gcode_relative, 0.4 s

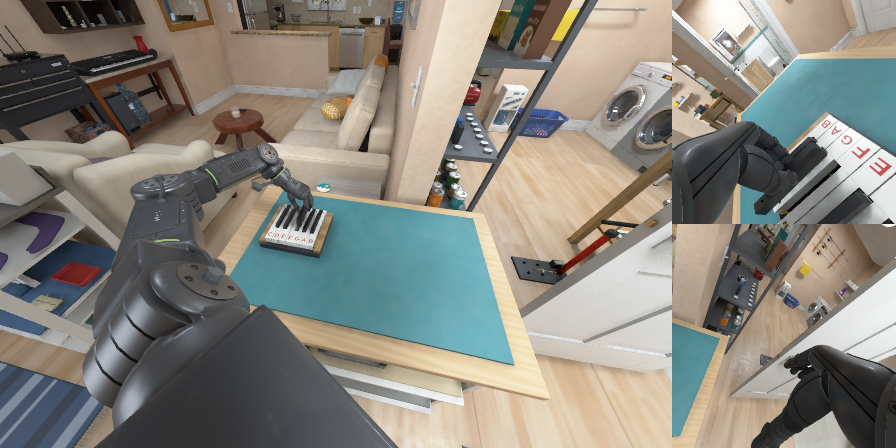R 518 -217 1413, 0 0 -100, 100 0 0, 81, tips 13 -10 103, 18 89 104, 3 90 105, -11 90 102, -24 88 86. L 447 509 925, 2 -4 -100, -45 89 -5, 6, tips 12 -30 105, 17 -50 106, 3 -49 105, -11 -48 102, -23 -45 92. Base. Head 42 46. Camera 113 56 1434, 52 46 -72, 67 -74 0

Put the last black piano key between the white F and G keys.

T2 G91 G1 X-0.8 Y2.1 Z-1.3 A0.1 B0.1 C-0.2 S0.0
T2 M100 (thumb) -1.6 0.4 -0.6
T2 M100 (ring) 0.7 1.2 -0.5
